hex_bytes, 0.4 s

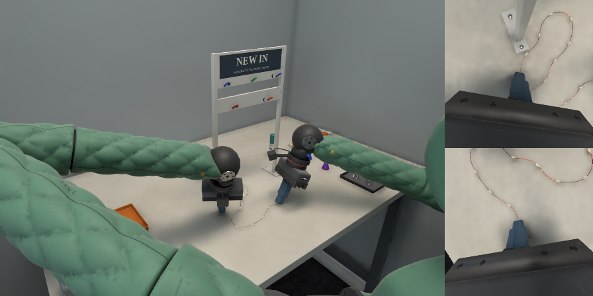R 178 555 778, -33 94 -13, -35 0 94, 0. L -3 555 738, -1 93 37, 100 0 4, 0. Camera 570, 0 43 90, 100 0 0

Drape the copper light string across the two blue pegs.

8847FA4FD79C7D87DBFFF83D7DF4DD7E07FB8F7FFF
